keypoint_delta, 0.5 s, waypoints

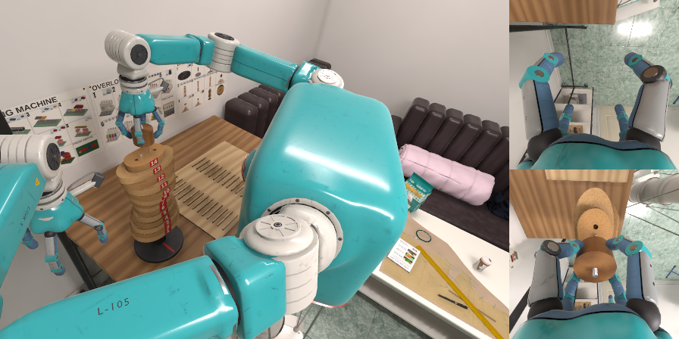R -239 432 600, 1 100 -1, 21 -1 -98, 46, tips 0 -29 122, 30 0 123, 0 31 122, -29 0 122. L -301 501 312, -2 100 1, 98 1 21, 107, tips 0 60 123, 60 0 123, 0 -60 123, -61 0 123. Base. Camera 917, 9 65 76, 99 -13 0

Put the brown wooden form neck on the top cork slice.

R499502496501500486495500515t500534479i453500465m500453466r546500466 L500500500496500499505500501t500500500i500500500m500500500r500500500 B500500500
